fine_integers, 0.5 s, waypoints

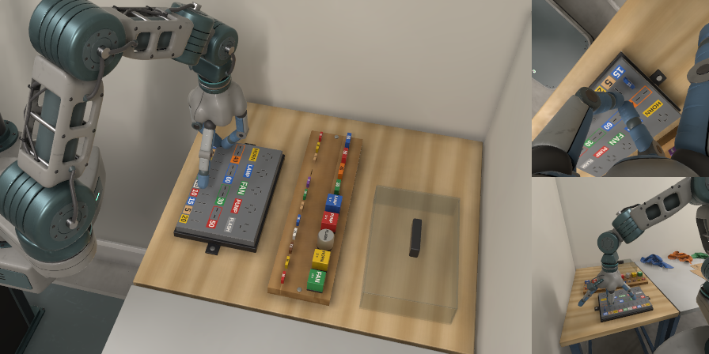R 369 273 871, 0 7 -100, 100 -2 0, 0, tips 0 -7 157, 116 0 145, 0 9 157, -112 0 148. Base. Camera 675 -619 1833, -15 64 -75, 97 24 1
36944,27297,87078,-22137,-21624,-782,0,0,-666,15697,11625,0,14479,0,924,15661,-11189,0,14756,0,0,0

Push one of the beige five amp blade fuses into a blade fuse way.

36687,27224,86812,-21894,-21834,-673,0,0,-446,15531,11183,0,14803,0,599,15485,-11068,0,14805,10,0,1
